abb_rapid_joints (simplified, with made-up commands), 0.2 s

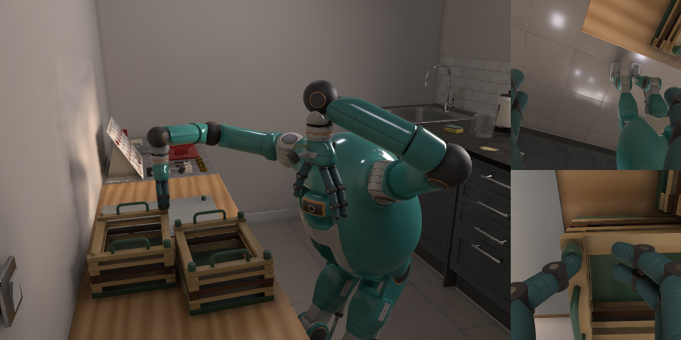R joints 94 81 -56 91 96 -99 -40, 528 -360 968, 1 0 -100, 29 96 0, 28, tips 0 -22 144, 12 23 146, -12 23 146. L joints 139 92 -77 103 -58 115 -41, 398 314 1169, 0 0 -100, 0 -100 0, 126, tips 0 75 145, 12 -74 147, -12 -74 147. Torso joints 413. Base. Camera 1004 1049 1552, -49 -81 -31, -85 52 -2
T_ROB_R: MoveAbsJ [93.8,81.5,-56.2,91.1,96.1,-98.8,-39.9], v10, fine, tool0;
T_ROB_R: g_MoveTo 28.0;
T_ROB_R: Set_thumb [0.0,-22.5,144.0];
T_ROB_R: Set_index [11.5,22.5,146.4];
T_ROB_R: Set_middle [-11.5,22.8,146.3];
T_ROB_L: MoveAbsJ [139.3,91.8,-76.9,103.1,-58.0,114.7,-41.1], v10, fine, tool0;
T_ROB_L: g_MoveTo 126.1;
T_ROB_L: Set_thumb [0.0,75.1,145.4];
T_ROB_L: Set_index [11.5,-74.1,146.5];
T_ROB_L: Set_middle [-11.5,-74.1,146.5];
Set_torso [412.9];
Set_base [0.0,0.0,0.0];

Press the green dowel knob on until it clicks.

T_ROB_R: MoveAbsJ [93.9,81.7,-56.0,90.7,96.7,-99.1,-40.4], v10, fine, tool0;
T_ROB_R: g_MoveTo 29.7;
T_ROB_R: Set_thumb [0.0,-24.1,145.2];
T_ROB_R: Set_index [11.5,22.1,146.5];
T_ROB_R: Set_middle [-11.5,22.9,146.3];
T_ROB_L: MoveAbsJ [139.5,91.7,-76.8,103.0,-58.0,114.8,-41.1], v10, fine, tool0;
